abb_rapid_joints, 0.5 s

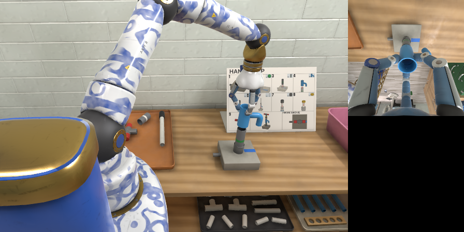R joints 24 46 -46 83 34 66 45, 381 -423 1000, -1 0 -100, -51 -86 1, 33, tips 0 -23 146, 23 14 146, -21 13 146. Torso joints 581. Base. Camera -340 -145 1442, 84 -3 -54, -4 -100 -1
MoveAbsJ [23.9,45.9,-46.3,83.3,34.3,65.6,45.1], vmax, fine, tool0;
g_MoveTo 33.3;
Set_thumb [0.0,-22.6,145.7];
Set_index [23.1,13.7,146.3];
Set_middle [-20.9,12.8,145.9];
Set_torso [581.1];
Set_base [0.0,0.0,0.0];

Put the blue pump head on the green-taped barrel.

MoveAbsJ [23.2,45.0,-46.2,85.7,35.0,62.8,44.4], vmax, fine, tool0;
g_MoveTo 18.8;
Set_thumb [0.0,4.4,130.7];
Set_index [-13.7,-6.8,119.3];
Set_middle [14.7,-6.0,120.9];
Set_base [0.0,-0.1,0.0];
